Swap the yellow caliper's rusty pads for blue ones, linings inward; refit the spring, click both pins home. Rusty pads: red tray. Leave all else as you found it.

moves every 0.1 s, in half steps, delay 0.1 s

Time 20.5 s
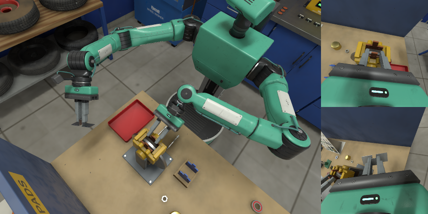C559 R429657324501558419407529520014e457664447 L501666308446558439425500567032e615635301

R470498509489494502500 L504498501500500500468
R489498502494498501500
R499498502
hold
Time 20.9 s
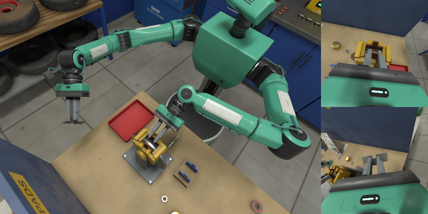C559 R424657325502554416406529516014e457666448 L502666308446558439425500567017e615635301

hold
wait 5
R506496499
L504496501
hold
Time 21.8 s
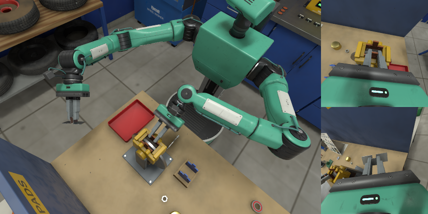C559 R425657325502554416406529516014e457666448 L502666308446558439425500567017e615635301

hold
hold
L503480502
L503460502
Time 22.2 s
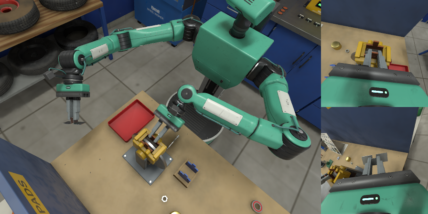C559 R424657325502554416406529516014e457666448 L502665308446558439425500567017e616634301

L503444502
L503434502499500502500
L503420502e499464512
L501414506e496458517
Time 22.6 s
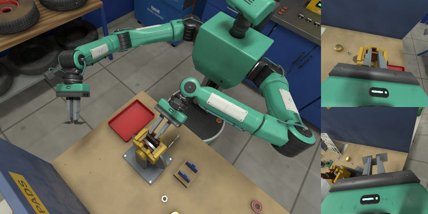C559 R425657325502554416406529516014e457666448 L502652308446558439425500567017e616628303

L494430523500500500500
L486460546501500498500
L475488573505498496500
L471508594506500494500
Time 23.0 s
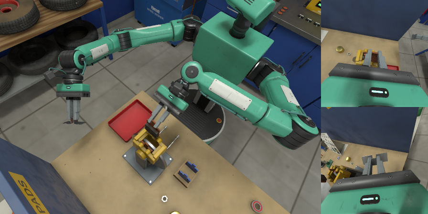C559 R425657325502554416406529516014e457666448 L499642317447560440425500566017e610621308

L469518604506500494500
L469524604509500494500
L471540596511500491500e429504541
L474560589515500488500
